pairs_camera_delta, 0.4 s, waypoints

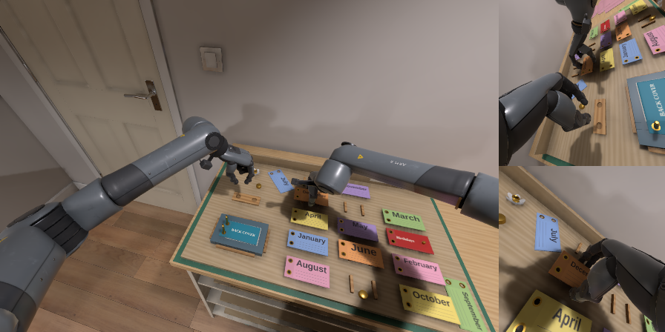R 219 103 739, -1 74 68, 26 -65 71, 54, tips 17 12 124, 27 82 124, 6 83 125, -13 40 60. L -27 44 685, 0 73 68, -97 17 -18, 7, tips 17 -29 123, 25 -63 125, 6 -44 75, -13 -40 67. Base. Camera 623, 0 -73 -68

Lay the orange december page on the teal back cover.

R: position x=-52 y=+2 z=-50 rotation rx=+0.4 ry=+0.4 rz=-0.1 grip=-15 thumb thumb_x=+1 thumb_y=+10 thumb_z=-1 index index_x=+0 index_y=-7 index_z=-1 middle middle_x=+0 middle_y=-3 middle_z=-1 ring ring_x=+0 ring_y=+1 ring_z=-2 | L: position x=+0 y=+0 z=+0 grip=+1 thumb thumb_x=+0 thumb_y=+1 thumb_z=+0 index index_x=+0 index_y=+0 index_z=+0 middle middle_x=+0 middle_y=-1 middle_z=-1 ring ring_x=+0 ring_y=+0 ring_z=+0 | base forward=+0 left=+0 turn_left=+0.0
